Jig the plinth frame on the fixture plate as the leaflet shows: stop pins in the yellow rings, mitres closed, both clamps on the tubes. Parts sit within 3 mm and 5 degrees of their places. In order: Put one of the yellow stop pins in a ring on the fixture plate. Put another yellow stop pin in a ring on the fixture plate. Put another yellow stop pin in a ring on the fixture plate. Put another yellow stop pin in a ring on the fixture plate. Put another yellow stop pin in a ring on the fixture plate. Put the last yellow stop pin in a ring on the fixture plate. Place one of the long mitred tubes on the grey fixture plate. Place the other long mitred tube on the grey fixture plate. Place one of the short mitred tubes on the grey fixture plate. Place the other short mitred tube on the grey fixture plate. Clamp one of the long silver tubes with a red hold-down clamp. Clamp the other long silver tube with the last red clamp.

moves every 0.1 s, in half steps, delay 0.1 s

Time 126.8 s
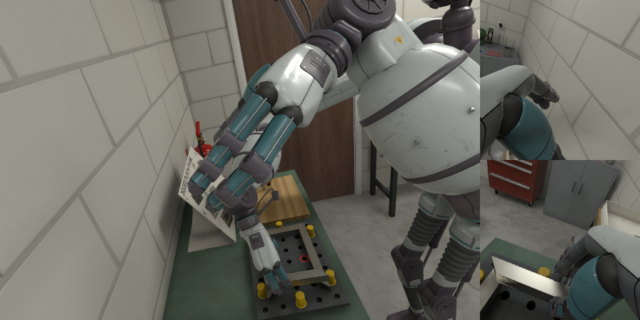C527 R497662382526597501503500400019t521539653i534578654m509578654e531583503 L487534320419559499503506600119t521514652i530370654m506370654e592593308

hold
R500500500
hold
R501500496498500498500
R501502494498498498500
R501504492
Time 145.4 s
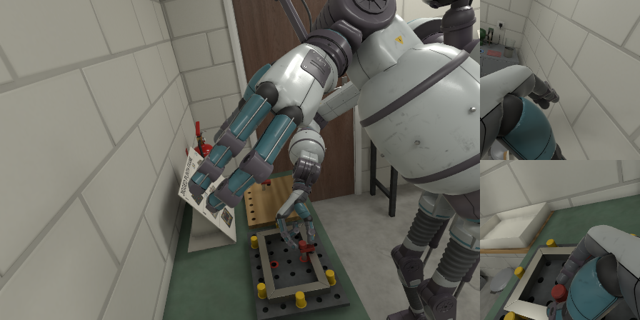C527 R517660413520561424402510483017t521532653i523584655m509555587e566620569 L487534320419559499503506600119t521514652i530370654m506370654e593593308

R498474512
R495462521500504500500m500500502
R494460538500512500500m500500502
R496466556500524502500
R495472574500536502500m500499502e554522543
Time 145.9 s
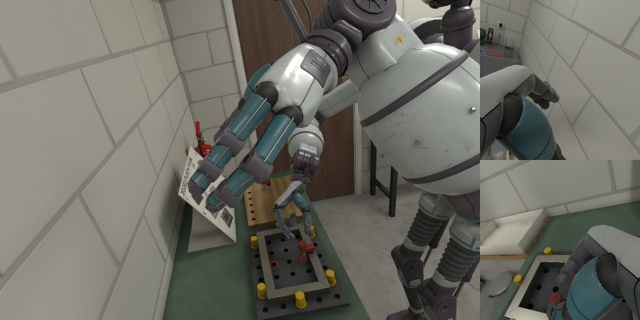C527 R516653418516561423401510487017t521532653i523584655m509555591e567617574 L487534319419559499503506600119t521514652i530370654m506370654e592593308

R495480586500546502500e562528542
R494486592502552502500e564530534
R492492594502554502500e561532525
R492494594502556502500e554532518
R492498592504556503500e543532509
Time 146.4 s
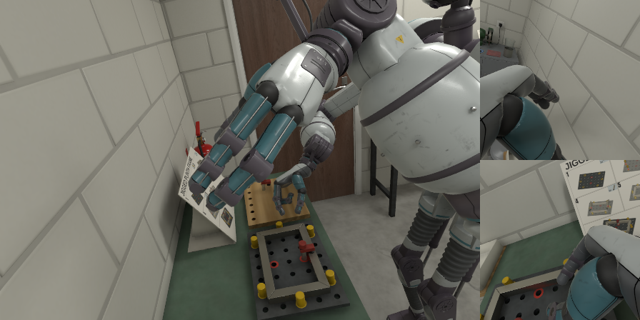C527 R513647441483562423404508528017t521532653i523584655m509554593e583624584 L487533320419559499503506600119t521514652i530370654m506370654e593593308

R492500592504556503500e535530499
R491500590504558503500e526530492
R491502588504558503500e519530485
R491504586506556503500e511530477
R491506586506556501500e508532473
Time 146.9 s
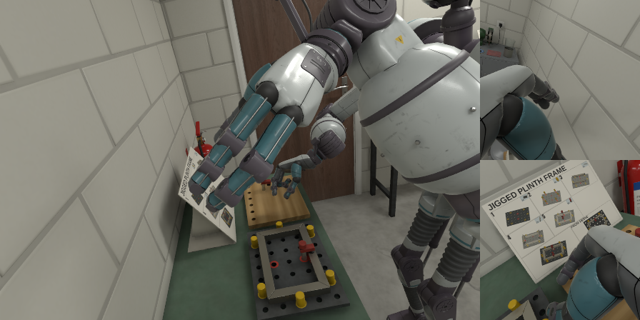C527 R509647467447562442430506571017t521532653i523584655m509554593e592630585 L487534320419559499503506600119t521514652i530370654m506370654e592593308

R489506583504558501500e503532468
R487508583504558501500e511544457
R485510585504558499500e531568442
R486514591504558499500e549584431
R486516595506556499500e556582425
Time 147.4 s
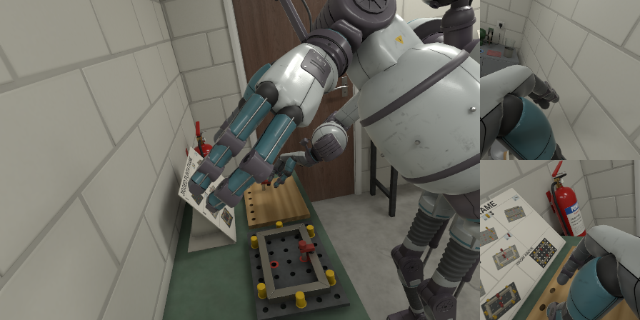C527 R505648491426563477473504596017t521532653i523584655m509554593e597641577 L487534320419559499503506600119t521514652i530370654m506370654e593593308

R483522597506552499500e556576424
R485526587504544501500e553566427
R489530571504536501500e549556432
R493526547504524501500e537540443
R494520523502514500500e526526459
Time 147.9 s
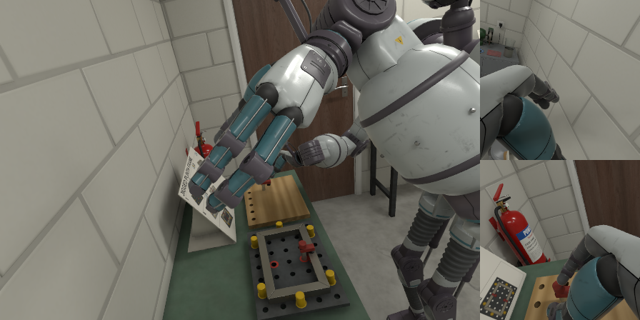C527 R501653517424565510514501599017t521532653i523584655m509554593e611659560 L487534320419559499503506600119t521514652i530370654m506370654e592593308

R499514508e516516474
R500508502
R500504500
hold
hold
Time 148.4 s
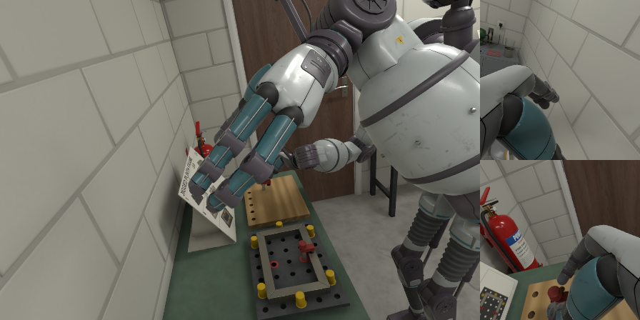C527 R501656520425564515520500598017t521532653i523584655m509554593e615663554 L487534320419559499503506600119t521514652i530370654m506370654e592593308

R497504508e505504495
R491506517502500500500e511508492
R491506521e514508490
R491506521e514508488
R490512515e515508484
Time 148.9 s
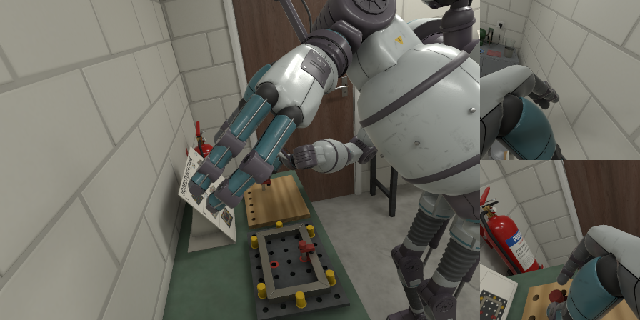C527 R499657523425564515520500598017t521532653i523584655m509554593e617664553 L487534320419559499503506600119t521514652i530370654m506370654e592593308

R491520507500502500500e513510478
R490518500e512512475
R492522501e514512476
R494518501e516512476
R494512501e513510478
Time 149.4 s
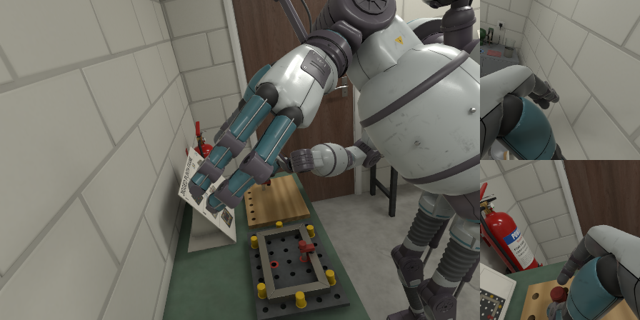C527 R497662525425565516521500598017t521532653i523584655m509554593e621667547 L487534320419559499503506600119t521514652i530370654m506370654e592593308

Re508506487
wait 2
R500500500
Rt500501500i500499500
Rt500504500i500496500
hold
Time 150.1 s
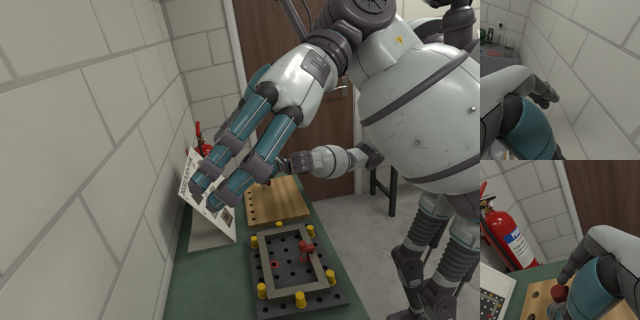C527 R496664525425564516521500598016t521532653i523584655m509554593e622668544 L487534320419559499503506600119t521514652i530370654m506370654e593593308

Rt500504500i501495500
Rt500503500i501495500
Rt500503500
Rt500499500i500499500
Rt501508498i501491497m500500498
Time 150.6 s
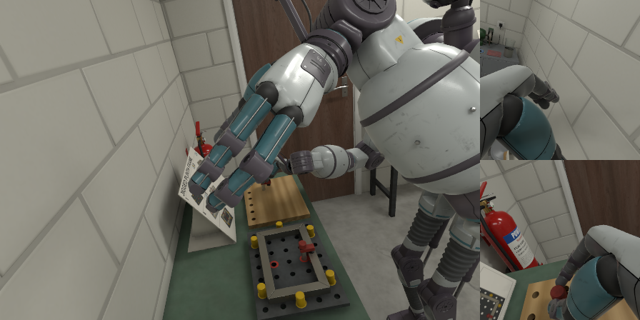C527 R496664525425564516521500598009t521537653i524578655m509554593e622668544 L487534320419559499503506600119t521514652i530370654m506370654e593593308

Rt502518495i503482494m500499496
Rt503525492i504477491
Rm500500496
R500496500t502524492i503477492m500500496e503504490
R500490500m500500496e507508479
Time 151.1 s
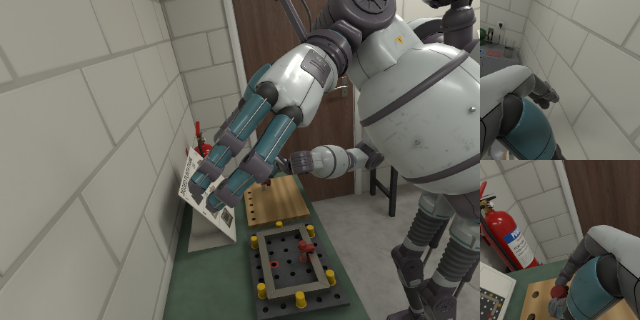C527 R496664525425564516521500598006t522538653i524576654m509554588e622668544 L487534320419559499503506600119t521514652i530370654m506370654e593593308

R500480500i504477492m500500496e509512469
R500472498m500500496e502508474
R502458498e499508469
R501446496502498502500t504524492m500500497e495508463
R500448488500490500500e495504479
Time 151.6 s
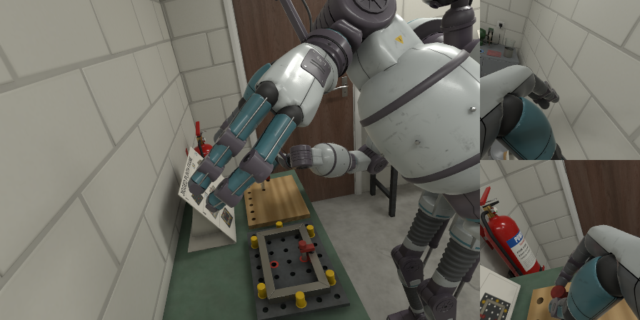C527 R496656525425564515520500598006t521538653i524576654m509554582e623670537 L487534320419559499503506600119t521514652i530370654m506370654e592593308

R499454478500480500500m500501498e495498507
R499460464500468500500e504494529
R499474453500458500500m500502498e514494543
R498484445500450500500e520490554
R499490439500444498500e519486562
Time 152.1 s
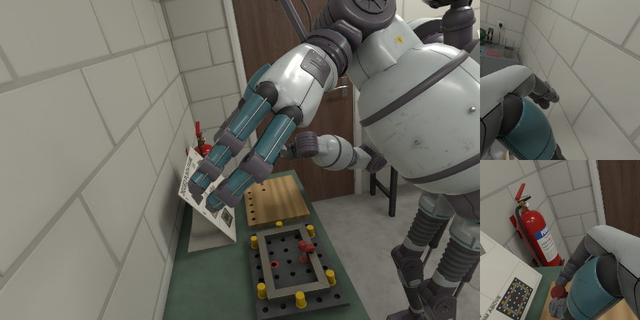C527 R495646515424565495494499600007t521538653i524576654m509556579e623670539 L487534320419559499503506600119t521514652i530370654m506370654e592593308

R497490439500442498500e514480567
R497492439500442498500e508476570
R495494439500442500500e501472573
R495496439500442500500e495466574
R495496439498442500500e485460575
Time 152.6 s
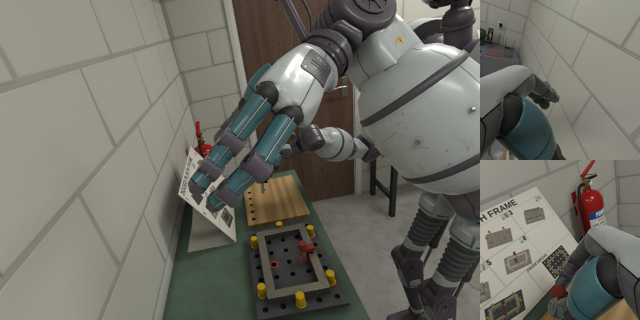C527 R495645497437567460445498584007t521538653i524576654m509556578e625665555 L487534320419559499503506600119t521514652i530370654m506370654e592593308

R493494440498442498500e475454575
R493498440500442498500e467450572
R491496440500442500500e458446566
R493498440500442498500e450442561
R491498440498442498500e441440554
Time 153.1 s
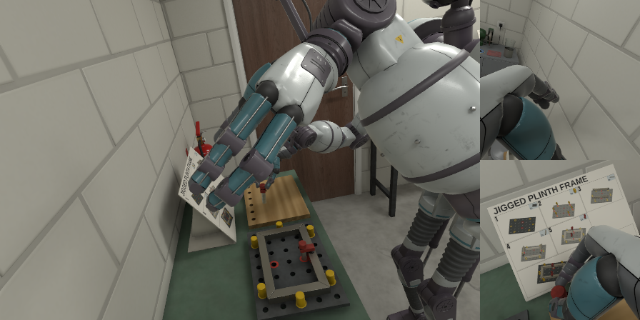C527 R494644479466569436411498545007t521538653i524576654m509556578e617653572 L487534320419559499503506600119t521514652i530370654m506370654e592593308

R489494440498442500500e433438544
R491498438500442500500e426440533
R491498438500444500500
R489498438500444498500
R489500438500444498500
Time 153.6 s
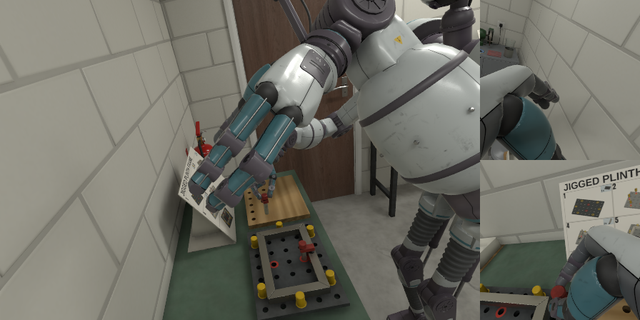C527 R494644461503570429400499495007t521538653i524576654m509556578e598639581 L487534320419559499503506600119t521514652i530370654m506370654e592593308

R487498437500444500500
R487500435500444500500
R488498433500442500500
R490500430500442500500
R491500426500444500500
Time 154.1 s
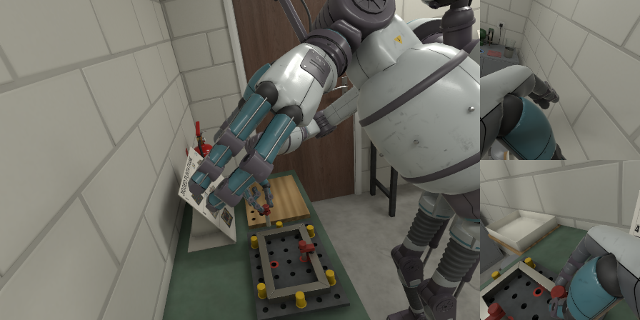C527 R492644444538571441416499445007t521538653i524576654m509556578e576630571 L487534320419559499502506600119t521514652i530370654m506370654e592593308

R492502422502444500500
R492502416502444500500
R493504410502446502500
R494508406502448502500
R496514417502454502500e439454371
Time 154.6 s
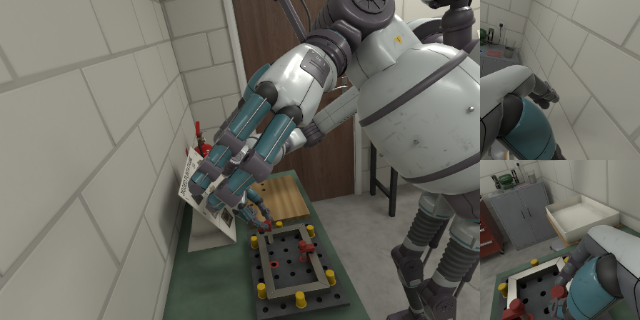C527 R492646423562571467454499411007t521538653i524576654m509556578e555626540 L487534320419559499502506600119t521514652i530370654m506370654e592593308

R496518433502462502500e453452394
R496522457502476502500e471468425
R500526476502488500500t505524492e487488452
R499520492e497498479
R498510500500498502500e501500494
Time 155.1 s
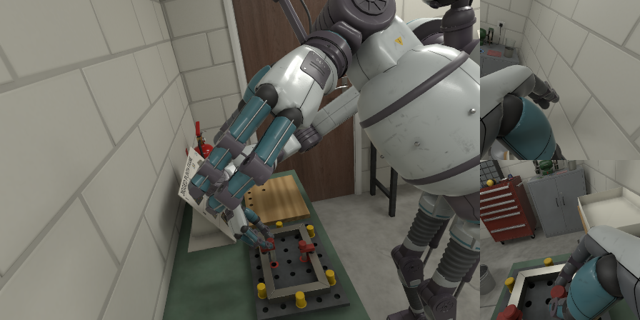C527 R491652410568572485478500402007t521538653i524576654m509556578e545617514 L487534319419559499503506600119t521514652i530370654m506370654e592593308

R500506502
hold
hold
hold
hold
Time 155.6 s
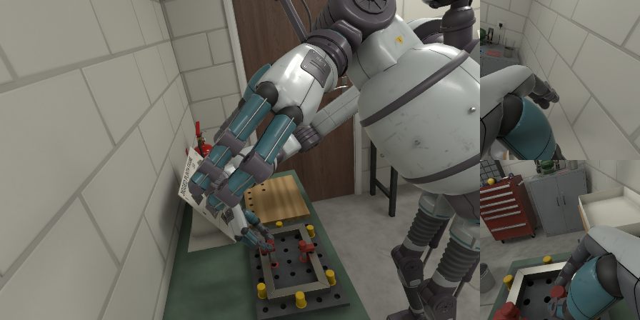C527 R491653410567572485479499402007t522538653i524576654m509556578e545617513 L487534319419559499503506600119t521514652i530370654m506370654e592593308

R500502500502502500500
R498506500
R498508500502502502500
R498508500
R498508500
R500508500
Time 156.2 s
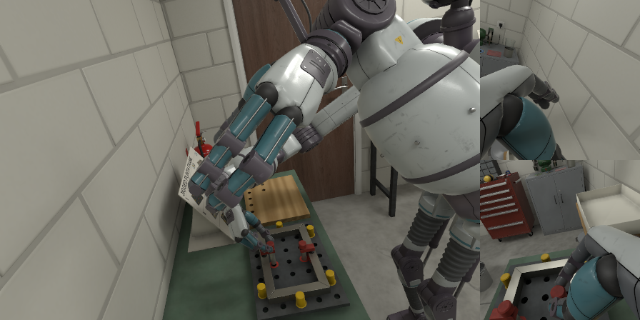C527 R491655410567573485478500403007t522538653i524576654m509556578e545618514 L487534320419559499503506600119t521514652i530370654m506370654e592593308

R500508500
R500508500502500500500
R500508500
R500508500
R500508500
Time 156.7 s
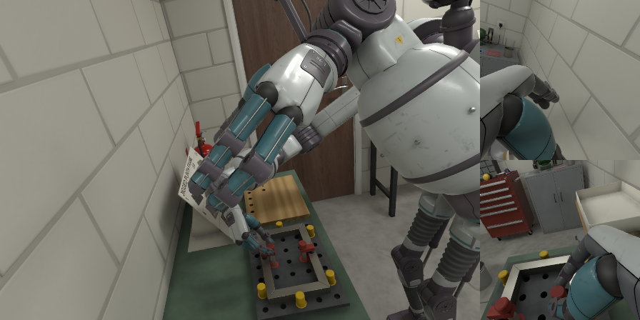C527 R491658410567573485478501403007t522538653i524576654m509556578e545618513 L487534320419559499503506600119t521514652i530370654m506370654e592593308

R500508500
R500508500
R500508500
hold
hold
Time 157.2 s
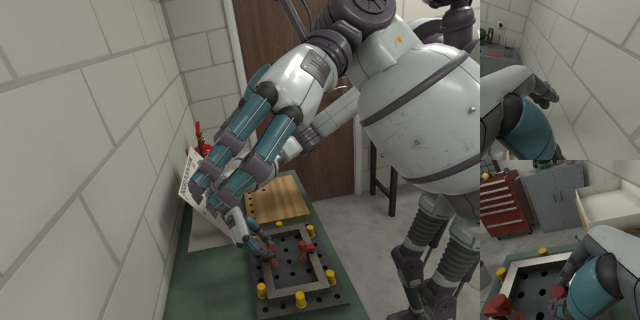C527 R491660410567573485478501403007t522538653i524576654m509556578e546619512 L487534320419559499503506600119t521514652i530370654m506370654e592593308

hold
R500500500t502512497i502488497
Rt499500500i500499500
Rt500499500i500501500
hold
R500500502t501500500i500501500
Rt501500500
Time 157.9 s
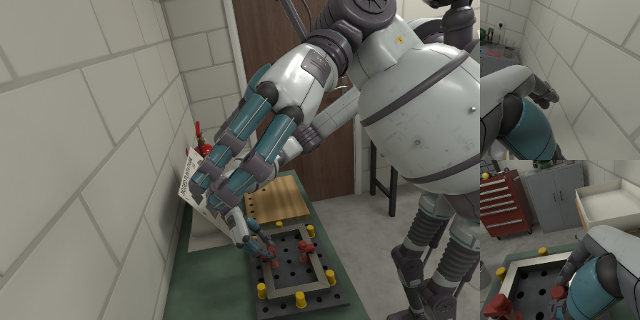C527 R491660410567573485478501403011t521536653i524578655m509556578e546619512 L487534320419559499503506600119t521514652i530370654m506370654e592593308

Rt500495500i499505500m500500501
Rt500491500i499510499m500499506
Rt500489500i498513499m500499507
Rt500491500i499510500m500500507
Rm499500507
